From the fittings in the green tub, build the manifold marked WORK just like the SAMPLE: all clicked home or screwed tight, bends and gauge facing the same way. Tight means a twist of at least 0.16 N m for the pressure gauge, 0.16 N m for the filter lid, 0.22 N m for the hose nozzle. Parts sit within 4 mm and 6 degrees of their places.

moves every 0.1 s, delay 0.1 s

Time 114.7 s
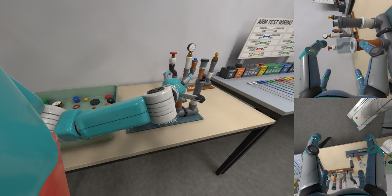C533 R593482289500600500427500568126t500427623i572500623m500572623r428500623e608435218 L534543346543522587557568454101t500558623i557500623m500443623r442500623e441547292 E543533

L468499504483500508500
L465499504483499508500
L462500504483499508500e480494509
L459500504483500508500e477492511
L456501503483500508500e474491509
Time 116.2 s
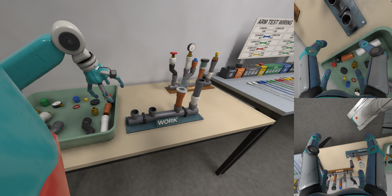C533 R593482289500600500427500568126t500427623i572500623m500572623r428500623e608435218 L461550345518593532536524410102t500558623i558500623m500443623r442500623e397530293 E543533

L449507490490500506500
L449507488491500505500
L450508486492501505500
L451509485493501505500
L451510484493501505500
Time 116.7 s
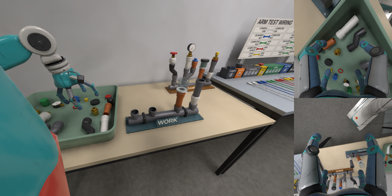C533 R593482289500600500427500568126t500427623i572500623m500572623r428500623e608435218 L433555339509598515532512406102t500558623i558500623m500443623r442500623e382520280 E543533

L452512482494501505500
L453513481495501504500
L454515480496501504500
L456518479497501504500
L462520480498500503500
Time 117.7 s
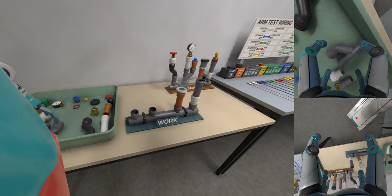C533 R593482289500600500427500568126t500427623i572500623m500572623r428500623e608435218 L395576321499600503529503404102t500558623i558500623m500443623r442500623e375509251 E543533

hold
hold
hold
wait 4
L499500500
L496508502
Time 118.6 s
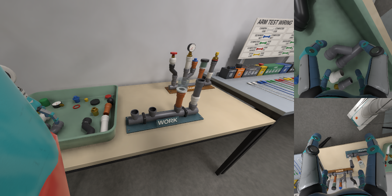C533 R593482289500600500427500568126t500427623i572500623m500572623r428500623e608435218 L395576321499600503529503404102t500558623i558500623m500443623r442500623e375509251 E543533

L493518504
L493525504501500501500
L495527502
L498523501
L499517500
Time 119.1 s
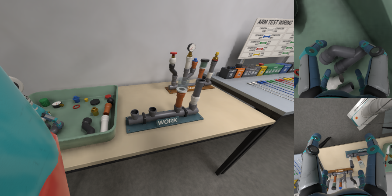C533 R593482289500600500427500568126t500427623i572500623m500572623r428500623e608435218 L392586322498600504529504404102t500558623i558500623m500443623r442500623e377513253 E543533

L500509500
hold
hold
hold
Lt500495500i495500500m500505500r505500500
hold
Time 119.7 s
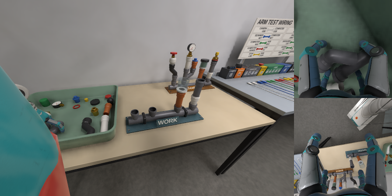C533 R593482289500600500427500568126t500427623i572500623m500572623r428500623e608435218 L392592323498600504529504404100t500557623i557500623m500443623r443500623e379516253 E543533

Li495500500m500505500r505500500
Lt500498500i495500500m500505500r505500500
Li495500500m500505500r505500500
Lt500498500i495500500m500505500r505500500
Lt500497500i495500500m500505500r505500500
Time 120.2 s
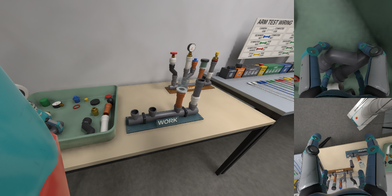C533 R593482289500600500427500568126t500427623i572500623m500572623r428500623e608435218 L392592323498600504529504404088t500552623i549500623m500451623r450500623e379516253 E543533

Lt500496500i499500500m500505500r505500500
Lt500496500m500505500r500500501
Lt500497500m500505500r499500500
Lt500496500m500505500
Lt500496500m500505500
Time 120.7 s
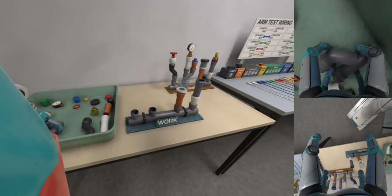C533 R593482289500600500427500568126t500427623i572500623m500572623r428500623e608435218 L392592323498600504529504404076t500547623i549500623m500457623r451500624e379516253 E543533

Lt500495500m500505500
Lt500495500m500505500
Lt500495500m500505500
Lt500495500m500505500
Lt500495500m500505500
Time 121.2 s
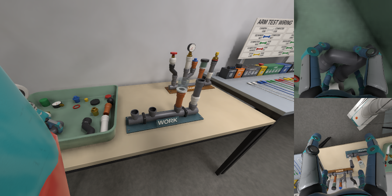C533 R593482289500600500427500568126t500427623i572500623m500572623r428500623e608435218 L392592323498600504529504404061t500539623i549500623m500465623r450500623e379516253 E543533

Lt500495500m500505500
Lt500495500m500505500
Lt500495500m500505500
Lt500495500m500505500
Lt500495500m500505500
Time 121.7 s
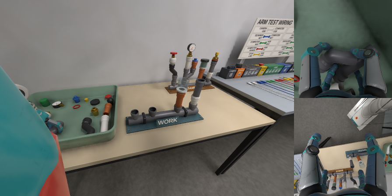C533 R593482289500600500427500568126t500427623i572500623m500572623r428500623e608435218 L392592323498600504529504404047t500532623i549500623m500471623r450500623e379516253 E543533

Lt500495500m500505500
Lt500495500m500505500
Lt500495500m500505500
Lt500495500m500505500
Lt500495500m500505500
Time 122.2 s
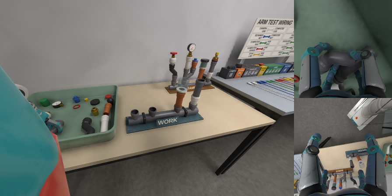C533 R593482289500600500427500568126t500427623i572500623m500572623r428500623e608435218 L392592323498600504529504404032t500524623i549500623m500479623r450500623e379516253 E543533

Lt500495500m500505500
Lt500499500m500506500
Lt500495498i492500500m500508497r508500500
Lt500485493i476500497m500520488r524500497
Lt500477486i464500490m500530478r536500491
Lt500476485i468500489m500530477r535500489
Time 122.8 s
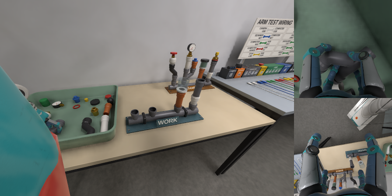C533 R593482289500600500427500568126t500427623i572500623m500572623r428500623e608435218 L392592323498600504529504405023t500521623i541500623m500484623r455500623e379516253 E543533

Li476500492r533500490
Lt500479488i478500493m500531477
Lt500480488i479500493
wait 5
Lm499531478
Lm499531478
Lm498531478
Lm498531478
Lt500480489m498531478
Lm498531478
Lm498531478
Lm498531478
Li479499493m497531478
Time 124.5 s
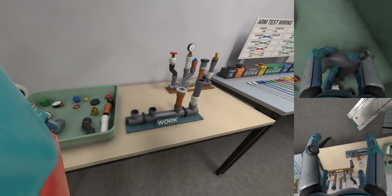C533 R593482289500600500427500568126t500427623i572500623m500572623r428500623e608435218 L392592323498600504529504404020t500518622i534500622m500484622r457500623e379516253 E543533

Li479499493m497531478r533499490
Li479499493m497531478
Lt499480489i479499493m497531478
Lt499480489i478499493m497531478r532499490
Lt499480489i479499493m497531478r533499490
Lt499480489i479499493m496531478
Lt499480489i479499493m496531478
Lt499480489i479499493m496531478r533499489
Lt499480489i479499493m496531478r533499489
Lt499480489i479499493m496531478r533499489
Lt499480489i479499493m496531478r533499489
L499491500t499481489i479499494m496531478r533499489
L500477500t499481489i479499494m496531478r533499489
L505466504502501501500i479499493m496531477r533499488
L514463512505501503500t499481489i479499493m496531478r534499489
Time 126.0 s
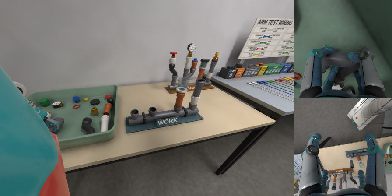C533 R593482289500600500427500568126t500427623i572500623m500572623r428500623e608435218 L392586323498600504529505404020t500518622i534500622m500484622r458500623e377513253 E543533

L524466519509500505500t499481489i479499493m496531478r534499489
L534473524513500506500t499481489i479499493m496531478r534499489
L541478524515501507500t499481489i480499493m496531477r534499488
L546481522515501506500t499481489i480499493m495531477r534499488
L547482519515501506500t499481489i480499493m495531477r534499488
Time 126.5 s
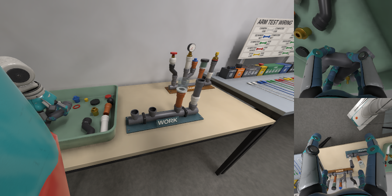C533 R593482289500600500427500568126t500427623i572500623m500572623r428500623e608435218 L406572333489597522527525407020t500518622i534500622m500484622r458500623e378516257 E543533

L548483517516502506500t499481489i480499493m495531477r534499488
L549484515516502505500t499481489i480499493m495531477r534499488
L550486513516502504500t499481489i480499493m495531478r534499488
L551487511516502504500t499481489i480499493m495531478r534499488
L551487509517502504500t499481489i480499493m495531477r534499487
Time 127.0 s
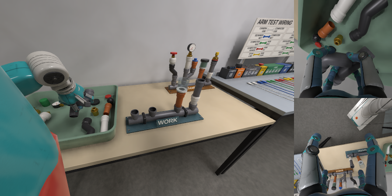C533 R593482289500600500427500568126t500427623i572500623m500572623r428500623e608435218 L432564343480585549520553417020t500518622i534500622m500484622r458500623e390529269 E543533

L551487508517502504500t499481489i480499493m495531477r534499487
L551488506517502504500t499481490i480499494m495531478r534499488e536520523
L552489505517502504500t499484491i484499495m495528481r531499490e537518522
L552490504517502503500t499488494i492498498m494522486r524499494e539516518
L552490503517502503500t499488494i492498498m494522486r524499494e541513516
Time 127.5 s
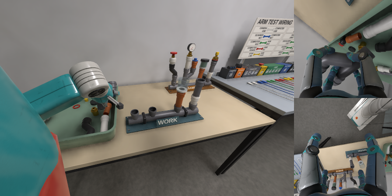C533 R593482289500600500427500568126t500427623i572500623m500572623r428500623e608435218 L463557348477561575511579440020t500518622i535500622m500484622r458500623e413543282 E543533

L551491502518502503500t499488494i491498497m494522486r524499493e542512512
L552491501518502503500t499486494i489498497m494524485r526499493e546512500
L553492499518502503500t499484492i485498496m494527483r530499491e547510498
L552493498519502503500t499482490i481499494m494529479r534499488e544505505
L549495497519502503500t499482490i482499494m494529479r534499488e541502510
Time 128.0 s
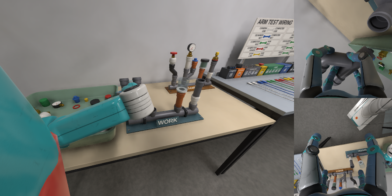C533 R593482289500600500427500568126t500427623i572500623m500572623r428500623e608435218 L492553349476532592505595468020t500518622i535500622m500485622r458500623e437548285 E543533

L546496497518502502500t499481489i480499493m494530478r535499487e539499510
L543498497518501502500t499481490i481498494m494530478r535499487
L535501497515501501500t499481490i481498494m494530478r535499487
L524505497508501501500t499482490i481498494m494530478r535499487
L513505498t499482490i481498494m494530478r535499487
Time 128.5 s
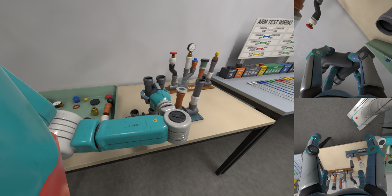C533 R593482289500600500427500568126t500427623i572500623m500572623r428500623e608435218 L514552348477501597500600499020t500518622i535500622m500485622r458500622e455547288 E543533

L505502498501500500500t499482490i481498494m494530478r535499487
L501500499t499482490i481498494m494530478r535499487
Lt499482490i482498494m494530478r536499487
Lt499482490i482498494m494530478r536499487
Lt499482490i482498495m494530479r536499487
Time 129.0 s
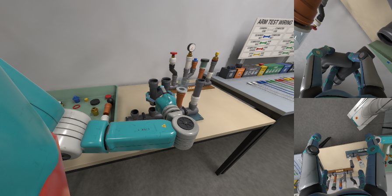C533 R593482289500600500427500568126t500427623i572500623m500572623r428500623e608435218 L517554348477500597500600500020t500518622i535500622m500485622r458500622e457547288 E543533

Lt499482490i482498495m494530479r536499487
L499499499t499482490i482498494m494530478r536499486
L499502500499500500500t499482490i482498494m494530478r536499486
L500503501t499482490i482498494m494530478r536499486
L500503501499500500500t499482490i482498494m494530478r536499486
L500503501499501501500t499482490i482498494m494530478r536499486
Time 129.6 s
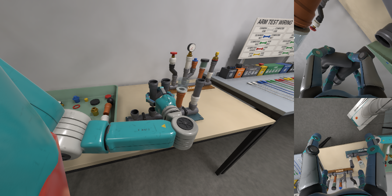C533 R593482289500600500427500568126t500427623i572500623m500572623r428500623e608435218 L517556348477501597500600499020t500518622i535500622m500485622r458500622e457547288 E543533

L500504501499501501500t499482490i482498494m493530478r536499486
L499504500t499482490i482498494m493530478r536499486
L500503499t499482490i482498494m493530478r536499486
L500503499t499482490i482498494m493530478r536498486
L500503500t499482490i483498494m493530478r536498486
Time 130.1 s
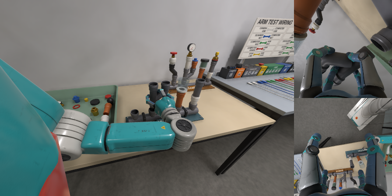C533 R593482289500600500427500568126t500427623i572500623m500572623r428500623e608435218 L517559348478502598499600498020t500518622i535500622m500485622r458500622e457547288 E543533

L499504500t499482490i483498494m493530478r536498486
L499504500t499482490i483498494m493530478r536498486
L499503499t499482490i483498494m493530478r536498486
L499503499t499482490i483498494m493530478r536498486
L500504499t498482490i483498495m493530478r536498486
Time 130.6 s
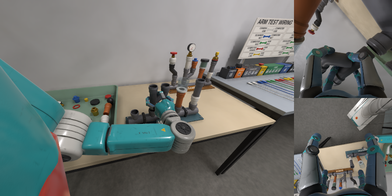C533 R593482289500600500427500568126t500427623i572500623m500572623r428500623e608435218 L517562348478502598499600498020t500518622i535500622m500485622r458500622e458547287 E543533

L500504500t498482490i483498495m493530478r536498486
L500503500t498482490i483498495m493530478r536498486
L499503499t498482490i483498495m493530478r536498486
L500503499t498482490i483498495m493530478r536498486
L500504499t498482490i483498495m493530478r536498486
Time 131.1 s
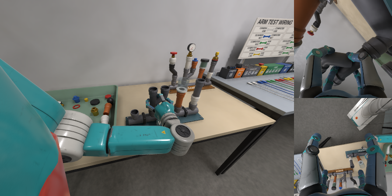C533 R593482289500600500427500568126t500427623i572500623m500572623r428500623e608435218 L517564348478502598499600498020t500518622i535500622m500485622r458500622e458547287 E543533

L500504500t498482490i483498495m493530478r536498486
L499504500t498482490i484498495m493530478r536498486
L499503500t498482490i484498495m493530478r536498486
L500503499t498482490i484498495m492530478r536498486
L500503499t498482491i484498495m492530479r536498486
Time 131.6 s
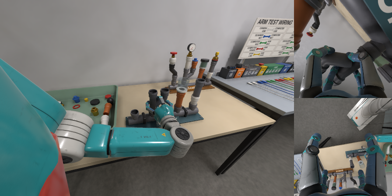C533 R593482289500600500427500568126t500427623i572500623m500572623r428500623e608435218 L517567349478502598499600498020t500518622i535500622m500485622r458500622e459547287 E543533

L500504500t498482491i484498495m492530479r536498486
L499503500t498482490i484498495m492530478r536498486
L499502499t498482490i484498495m492529479r535498486
L499503499t498483490i484498495m492528481r535498486
L499504499t498483491i484498495m492528481r536498486
